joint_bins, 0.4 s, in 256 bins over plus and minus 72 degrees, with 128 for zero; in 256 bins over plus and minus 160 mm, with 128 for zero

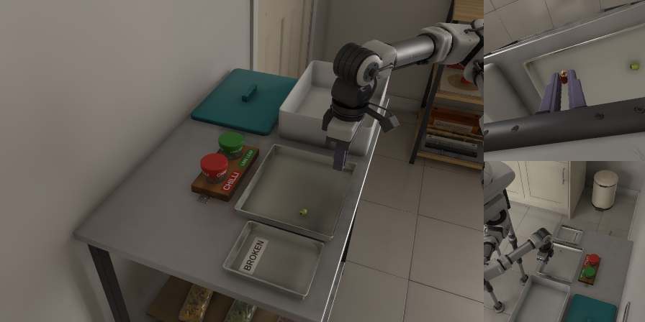R joints 62 101 -71 136 -69 95 -118, 546 46 63, 0 -1 -100, -26 97 -1, 11. Torso joints 505. Base. Camera 224 698 616, 54 -58 -62, -74 -68 -1

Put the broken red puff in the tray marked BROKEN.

97 140 123 123 133 118 187 24 127 128 128 128
